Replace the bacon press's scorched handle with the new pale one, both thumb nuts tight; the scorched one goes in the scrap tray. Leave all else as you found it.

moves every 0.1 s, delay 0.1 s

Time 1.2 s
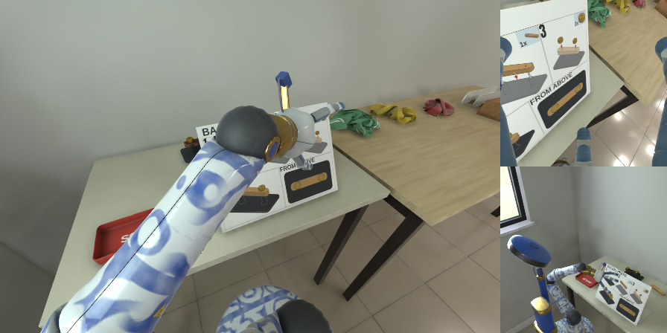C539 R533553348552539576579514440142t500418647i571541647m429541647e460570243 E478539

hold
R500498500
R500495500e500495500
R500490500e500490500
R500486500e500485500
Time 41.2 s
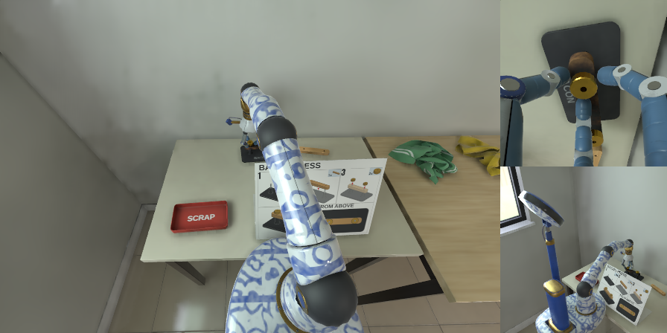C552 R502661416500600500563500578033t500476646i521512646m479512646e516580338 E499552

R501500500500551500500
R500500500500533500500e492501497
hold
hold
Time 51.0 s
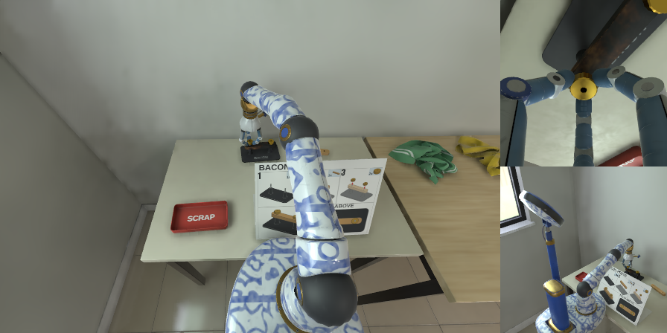C552 R502661415500600500521500402022t500481646i517509646m484510645e531583341 E499552

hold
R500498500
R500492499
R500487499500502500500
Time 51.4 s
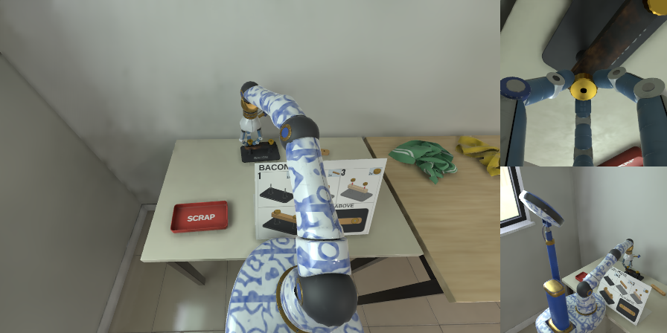C552 R502661416500600500522500402023t500481645i516510645m483509645e531583341 E499552

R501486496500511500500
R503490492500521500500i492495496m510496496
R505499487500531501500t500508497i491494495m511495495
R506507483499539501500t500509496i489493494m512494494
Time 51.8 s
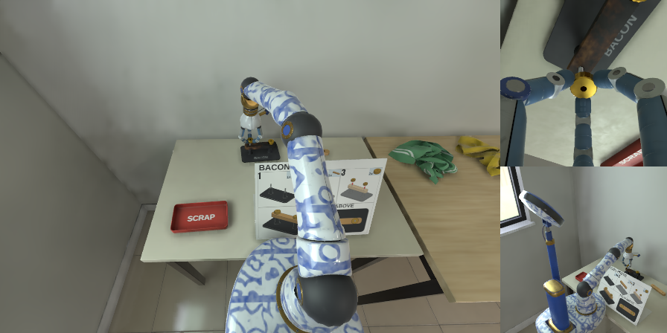C552 R503656413500600500500500400023t500481645i516510645m483510645e532576338 E499552

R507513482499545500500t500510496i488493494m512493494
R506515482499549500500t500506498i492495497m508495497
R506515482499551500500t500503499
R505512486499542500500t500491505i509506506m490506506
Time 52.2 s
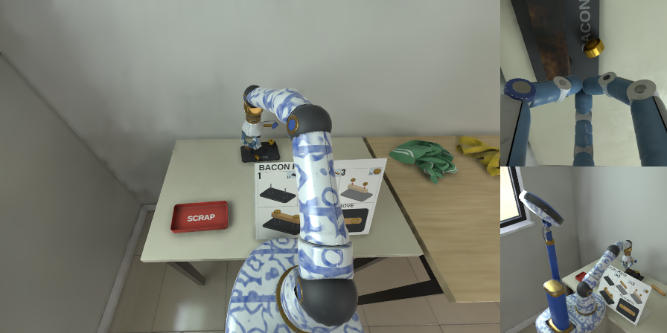C552 R505661407500600500446500416001t500490642i507503641m493504640e533570335 E499552

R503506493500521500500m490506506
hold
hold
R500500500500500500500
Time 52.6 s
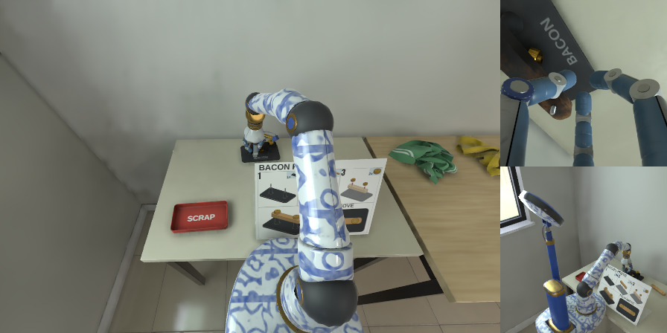C552 R507664403500600501419500442020t500482647i515509646m484509647e532567333 E499552

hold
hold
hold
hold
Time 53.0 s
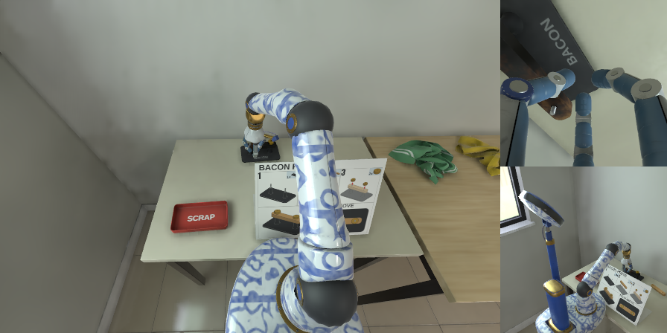C552 R507664403500600501418500442021t500481647i515509646m484509647e532567333 E499552

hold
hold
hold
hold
